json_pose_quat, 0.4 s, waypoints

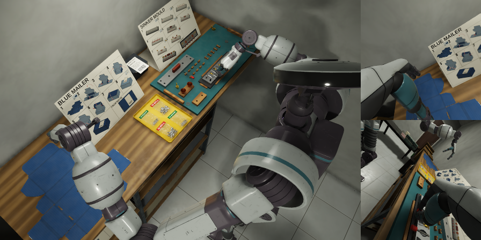R 441 -479 72, 30 2 -95, 22 97 9, 0, tips 21 45 153, 24 72 155, 9 56 79. L 728 371 265, 0 0 -100, -100 0 0, 119, tips 21 13 152, 30 -130 154, 6 -130 154. Base. Camera 91 633 1342, 26 -47 -84, -86 -52 3
{"right": {"position": [0.441, -0.479, 0.072], "rotation": [0.149, 0.118, 0.981, 0.030], "gripper": 0.000, "thumb": [0.021, 0.045, 0.153], "index": [0.024, 0.072, 0.155], "middle": [0.009, 0.056, 0.079]}, "left": {"position": [0.728, 0.371, 0.265], "rotation": [0.000, 0.707, -0.707, 0.001], "gripper": 0.119, "thumb": [0.021, 0.013, 0.152], "index": [0.030, -0.130, 0.154], "middle": [0.006, -0.130, 0.154]}, "base": [0.000, 0.000, 0.000]}

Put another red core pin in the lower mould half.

{"right": {"position": [0.441, -0.479, 0.068], "rotation": [0.148, 0.117, 0.982, 0.029], "thumb": [0.022, 0.050, 0.152], "index": [0.025, 0.067, 0.154], "middle": [0.009, 0.056, 0.080]}, "left": {"position": [0.728, 0.371, 0.264]}}
